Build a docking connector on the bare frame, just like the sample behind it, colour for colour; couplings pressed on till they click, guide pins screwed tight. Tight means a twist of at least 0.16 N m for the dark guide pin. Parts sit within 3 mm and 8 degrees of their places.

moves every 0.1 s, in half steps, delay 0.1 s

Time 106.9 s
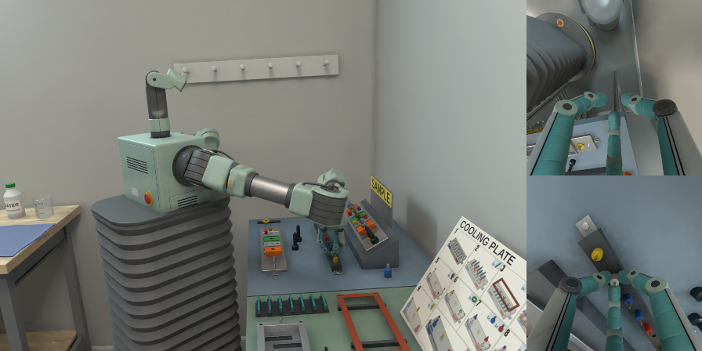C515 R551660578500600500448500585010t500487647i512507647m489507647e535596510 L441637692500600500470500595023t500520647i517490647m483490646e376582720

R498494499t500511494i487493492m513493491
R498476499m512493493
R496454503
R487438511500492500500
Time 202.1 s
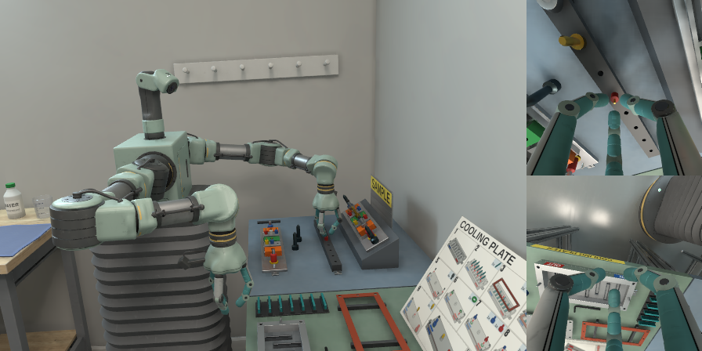C515 R473636466500600500529500596030t500478647i520512647m480512647e409571435 L550656611499600500600501502019t500518646i515491647m485491647e501590662

L496520503
hold
hold
hold
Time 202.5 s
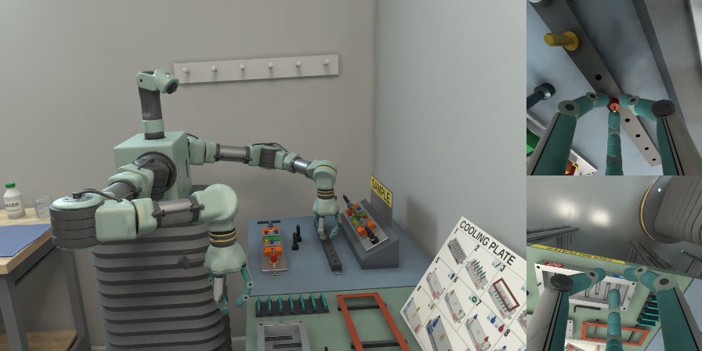C515 R473636466500600500529500596030t500478647i520512647m480512647e409571435 L550660611499600500600501502019t500518646i515491647m485491647e501593661

hold
L499498502t500495500i495503500m505503500
hold
L500498500t500495500i495503500m505503500
Lt500495500i495503499m505503499
Lt500498499i496502498m504502498
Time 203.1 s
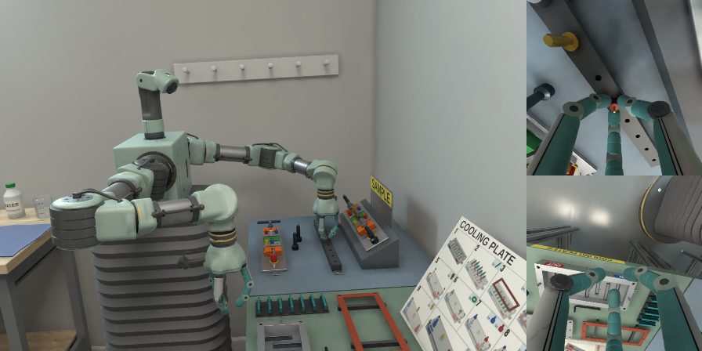C515 R473636466500600500529500596030t500478647i520512647m480512647e409571435 L550660611499600500600501502011t500514647i512494647m488493647e501593661

Lt500494497i491505495m509505495
Lt500491494i486508491m513508491
Lt500490494i486508491m514508491
hold
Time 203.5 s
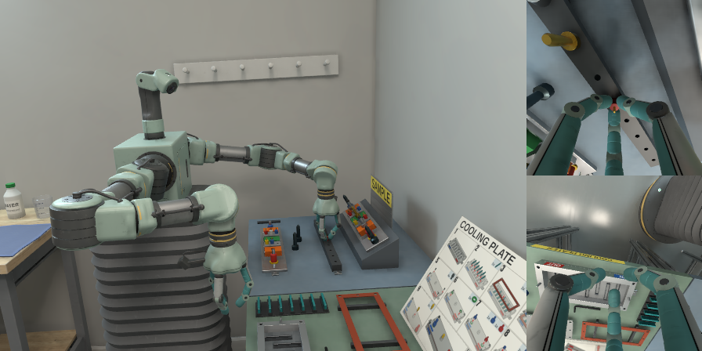C515 R473636466500600500529500596030t500478647i520512647m480512647e409571435 L550660611499600500600501502008t500512646i510494647m490494647e501593661

hold
L496486503
L496464503e502488501
L488446500
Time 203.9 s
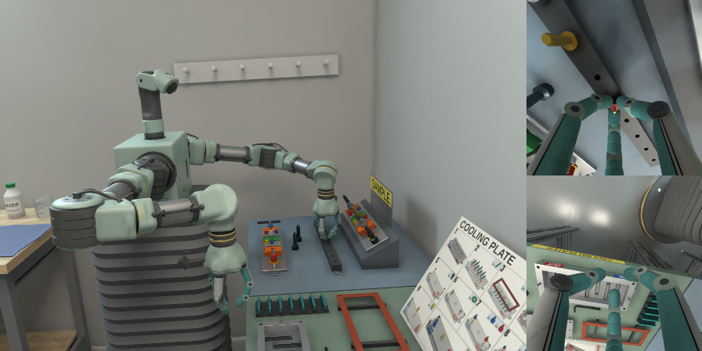C515 R473636466500600500529500596030t500478647i520512647m480512647e409571435 L550660611499600500600501502007t500512646i510495646m490494646e501593661

L472434496
L440436489
L402440482
L371450473
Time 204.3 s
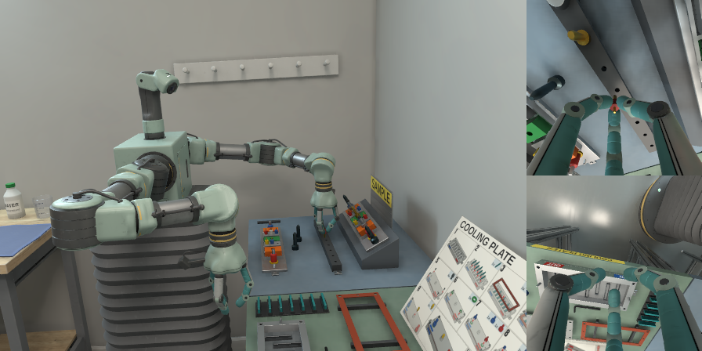C515 R473636466500600500529500596030t500478647i520512647m480512647e409572435 L547652610500600500600500502007t500512646i510495646m490494646e501589664

L349462470
L341476468
L340490467
L358508471
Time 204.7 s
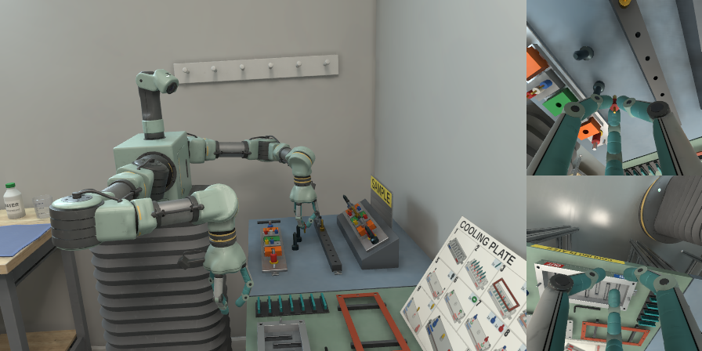C515 R473636466500600500529500596030t500478647i520512647m480512647e409572435 L526645606500600500600500502007t500512646i510495646m490494646e499588670

L385526476
L421532485
L456528493
L480516498
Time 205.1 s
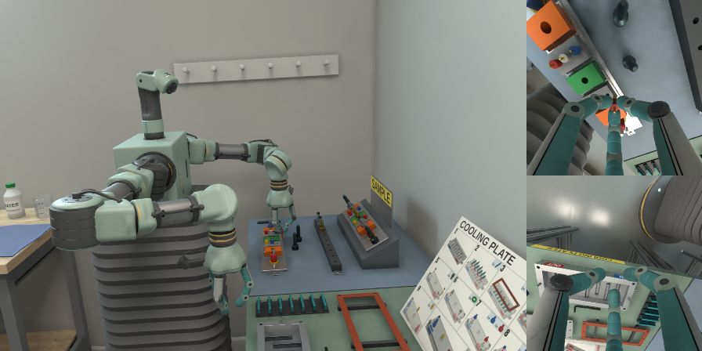C515 R473636466500600500529500596030t500478647i520512647m480512647e409572435 L507648601500600500600500502007t500512646i510495646m490494646e498592671

L493508501
hold
hold
hold
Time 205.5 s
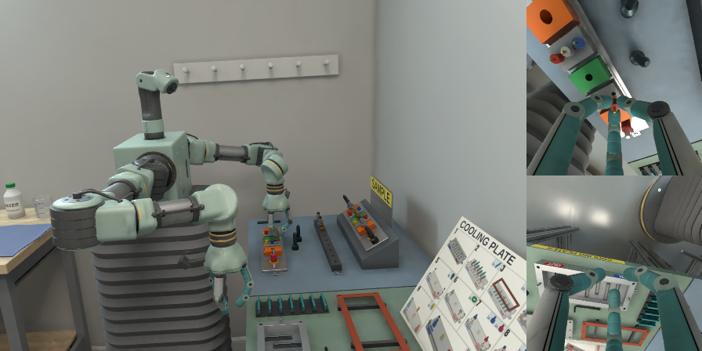C515 R473636466500600500529500596030t500478647i520512647m480512647e409572435 L505650601500600500600500502007t500512646i510495646m490494646e497594671

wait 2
L496502503e498510499
L495504504
L495508504
L498510503
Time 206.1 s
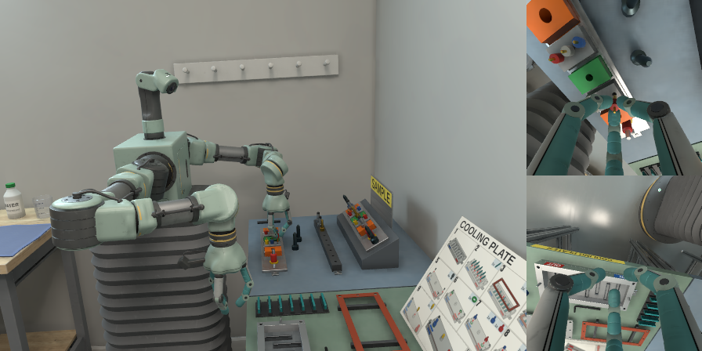C515 R473636466500600500529500596030t500478647i520512647m480512647e409572435 L505651601499600500600501502007t500512646i510495646m490494646e497595671

L499512502i486506492m512508492
L499512502
L497512501
L496512503
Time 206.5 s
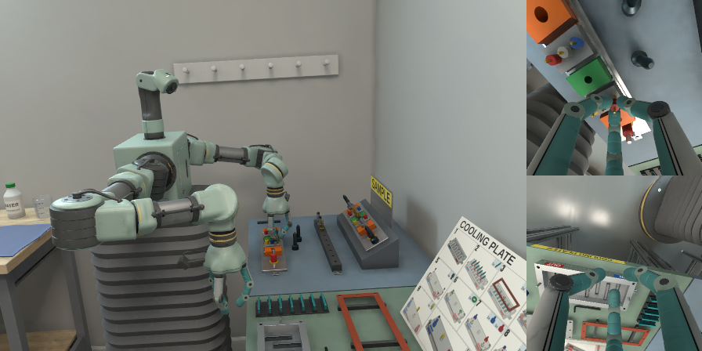C515 R473636466500600500529500596030t500478647i520512647m480512647e409572435 L505653601499600500600501502007t500512646i510495646m489494646e497596671

L496512503
L497512501
L499512502
L499510502
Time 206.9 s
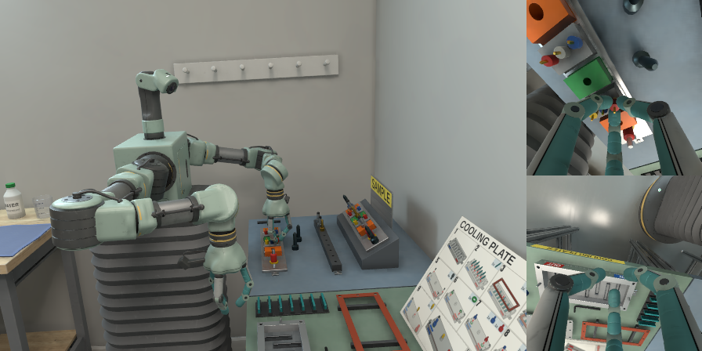C515 R473636466500600500529500596030t500478647i520512647m480512647e409572435 L505655601499600500600501502007t500512646i510495646m489494646e496598671

hold
hold
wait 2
Lt500495498i493504497m507504497
Lt500500501i499500500m501500500
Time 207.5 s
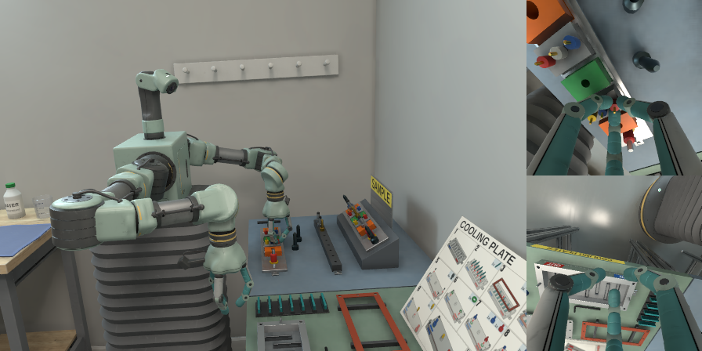C515 R473636466500600500529500596030t500478647i520512647m480512647e409572435 L505656601499600500600501502007t500512646i510495646m489494646e496599671

Lt500502500i501499500m499499500
Lt500502499i502499499m498499499
Lt500503499i503498499m497498499
hold
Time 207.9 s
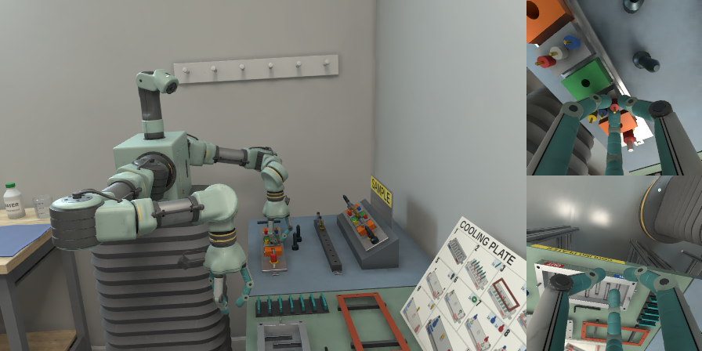C515 R473636466500600500529500596030t500478647i520512647m480512647e409572435 L505656601499600500600501502012t500515646i512493646m487493646e496599671

Lt500501500i503498500
Lt500501501
L497486501m499499501
L497464501
L502446505t500501500
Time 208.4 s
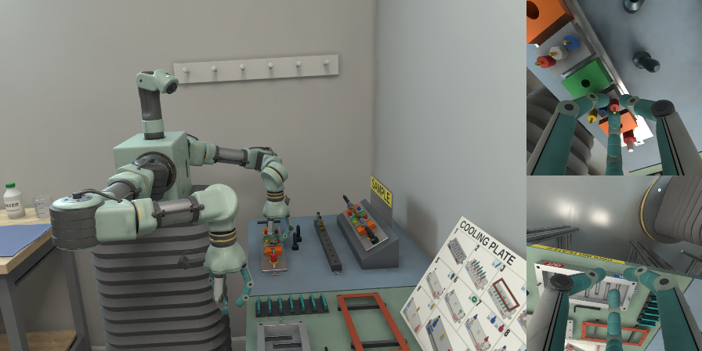C515 R473636466500600500529500596030t500478647i520512647m480512647e409572435 L505656601499600500600501502018t500517646i515492646m485492646e496599671

L510440515
L527446534
L551458556
L572472580
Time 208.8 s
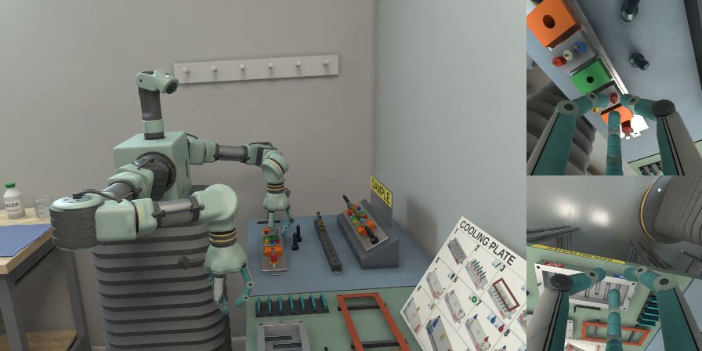C515 R473636466500600500529500596030t500478647i520512647m480512647e409572435 L506648603500600500600500502019t500518646i515491646m484491647e497593672

L590484597
L599492606
L603496611499500497500
L605496612
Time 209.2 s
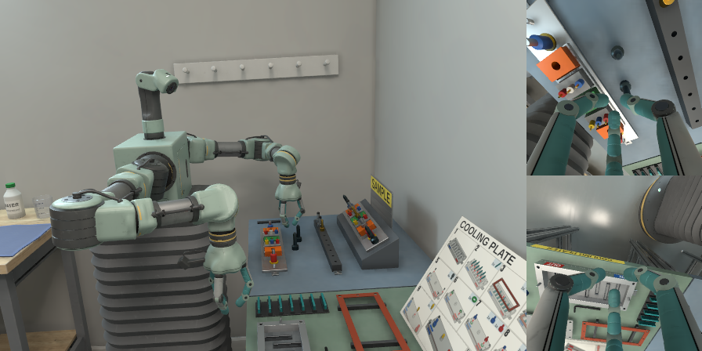C515 R473636466500600500529500596030t500478647i520512647m480512647e409572435 L519645615499600500600501502020t500518646i515491646m484491647e493588681

L605496612
L605496612
L601500610
L589508598
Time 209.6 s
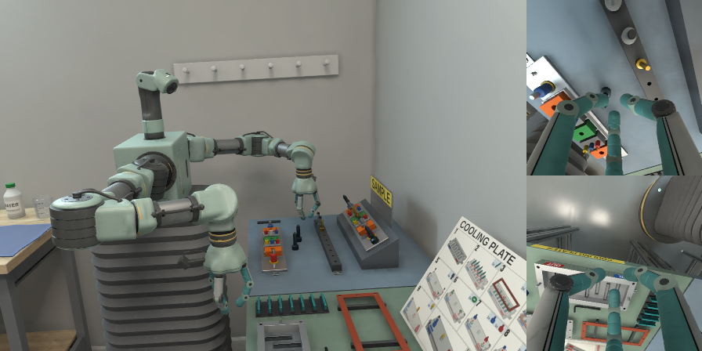C515 R473636466500600500529500596030t500478647i520512647m480512647e409572435 L535645632500600499600500502020t500518646i515491646m484491647e490585687

L572518580
L549530555
L526544531
L510550515
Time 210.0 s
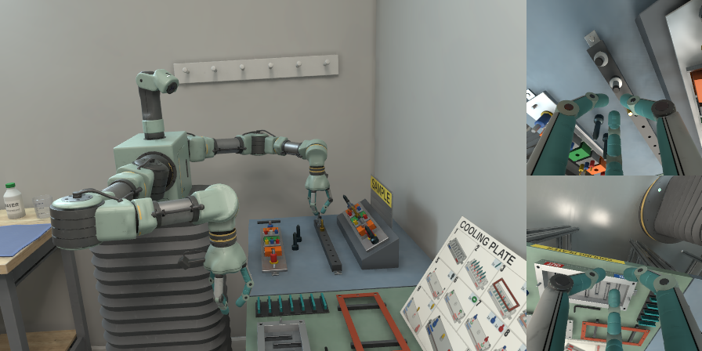C515 R473636466500600500529500596030t500478647i520512647m480512647e409572435 L548647646500600499600500502020t500518646i515491646m484491647e490584687

L502552505
L499540502
L497526501
hold
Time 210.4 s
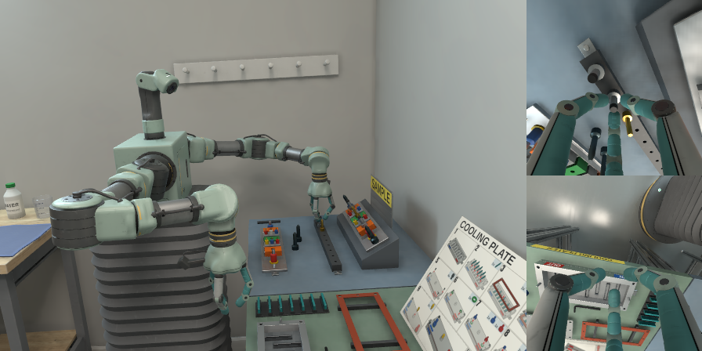C515 R473636466500600500529500596030t500478647i520512647m480512647e409572435 L549655647500600500600500502020t500518646i515491646m484491647e490589686

hold
hold
hold
Lt500495500i496502500m505503500
hold
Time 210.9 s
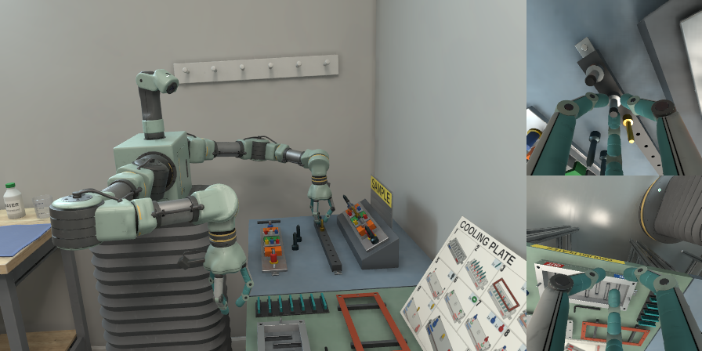C515 R473636466500600500529500596030t500478647i520512647m480512647e409572435 L549657647500600500600500502020t500518646i515491646m484491647e490590685

Lt500495500m505503499
Lt500495500i496502500m505503499
Lt500495500i496502500m501501499
Lt500499499i498501499m503502499
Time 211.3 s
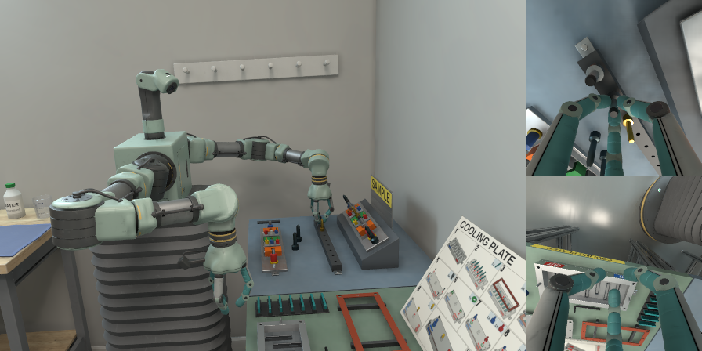C515 R473636466500600500529500596030t500478647i520512647m480512647e409572435 L549657647500600500600500502010t500512647i512493647m489494647e490590685

Lt500495497i494504496m508504496
Lt500493496i491506494m511506494
L499484502t500493496i491505495
L497462501
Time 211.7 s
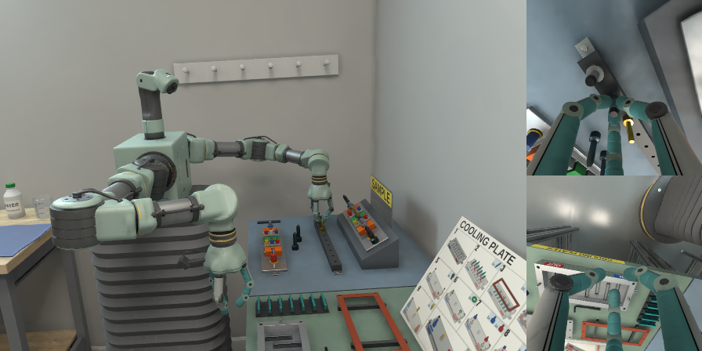C515 R473636466500600500529500596030t500478647i520512647m480512647e409572435 L549657647500600500600500502007t500511646i511494646m490494647e490590685

L491440492500506500500
L478428478500514500500
L456428452500528500500
L431434422500544500500t500492496i489506494m511506493
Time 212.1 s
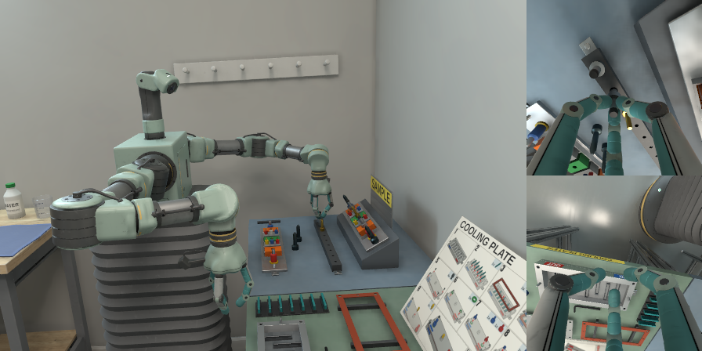C515 R473636466500600500529500596030t500478647i520512647m480512647e409572435 L549651646500600500600500500007t500511646i511494646m490494646e490586686

L408446398500556500500t500491495i488506492m513507492e507480492
L395456381500564500500t500490495i487507492e513486482
L387466375500566500500
L386474372499568502500
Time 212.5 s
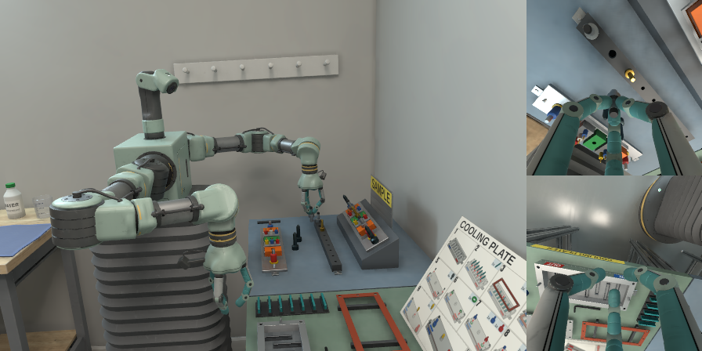C515 R473636466500600500529500596030t500478647i520512647m480512647e409571435 L537642632501600500597499474007t500511646i510494646m490494646e491581686

L386484372499568502500
L385492371499568502500
L384500373499568502500
L385510374500568500500
